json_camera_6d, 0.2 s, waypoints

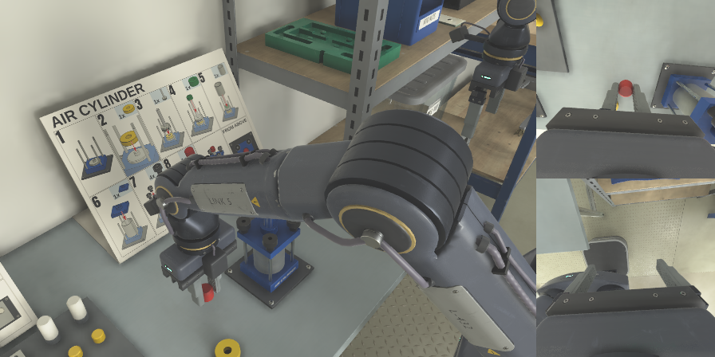R 414 -117 850, 1 78 62, 67 -47 58, 110. L -102 185 717, 1 78 62, 67 -47 58, 25. Base. Camera 650, -1 -78 -62
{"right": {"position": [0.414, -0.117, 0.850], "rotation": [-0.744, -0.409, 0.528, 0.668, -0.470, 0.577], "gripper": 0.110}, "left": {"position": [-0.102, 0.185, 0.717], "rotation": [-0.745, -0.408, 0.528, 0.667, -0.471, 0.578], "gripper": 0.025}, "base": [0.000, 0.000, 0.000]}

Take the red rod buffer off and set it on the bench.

{"right": {"position": [0.414, -0.117, 0.850], "rotation": [-0.744, -0.409, 0.528, 0.668, -0.471, 0.577], "gripper": 0.110}, "left": {"position": [-0.108, 0.214, 0.731], "rotation": [-0.745, -0.412, 0.525, 0.667, -0.469, 0.579], "gripper": 0.000}, "base": [0.000, 0.000, 0.000]}
